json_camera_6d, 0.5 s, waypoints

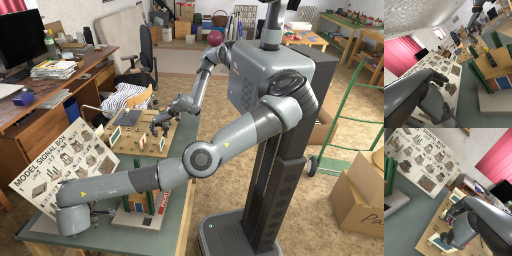R -164 30 1160, -8 82 56, -99 -13 6, 25, tips 16 26 123, 25 67 124, 6 68 125, -13 40 67. L -338 273 786, -10 65 75, 34 73 -59, 96, tips 17 13 122, 29 -106 123, 6 -107 125, -18 -107 121. Base. Camera 829, 1 -82 -57
{"right": {"position": [-0.164, 0.030, 1.160], "rotation": [-0.123, 0.552, -0.824, -0.989, -0.135, 0.057], "gripper": 0.025, "thumb": [0.016, 0.026, 0.123], "index": [0.025, 0.067, 0.124], "middle": [0.006, 0.068, 0.125], "ring": [-0.013, 0.040, 0.067]}, "left": {"position": [-0.338, 0.273, 0.786], "rotation": [0.934, -0.196, 0.298, 0.341, 0.735, -0.586], "gripper": 0.096, "thumb": [0.017, 0.013, 0.122], "index": [0.029, -0.106, 0.123], "middle": [0.006, -0.107, 0.125], "ring": [-0.018, -0.107, 0.121]}, "base": [0.000, 0.000, 0.000]}

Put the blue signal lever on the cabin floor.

{"right": {"position": [-0.147, 0.001, 1.320], "rotation": [-0.125, 0.556, -0.822, -0.989, -0.137, 0.057], "gripper": 0.026, "thumb": [0.016, 0.026, 0.123], "index": [0.025, 0.067, 0.124], "middle": [0.006, 0.068, 0.125], "ring": [-0.013, 0.040, 0.067]}, "left": {"position": [-0.339, 0.274, 0.786], "rotation": [0.934, -0.196, 0.299, 0.341, 0.735, -0.586], "gripper": 0.096, "thumb": [0.017, 0.013, 0.122], "index": [0.029, -0.106, 0.123], "middle": [0.006, -0.107, 0.125], "ring": [-0.018, -0.107, 0.121]}, "base": [0.000, 0.000, 0.000]}
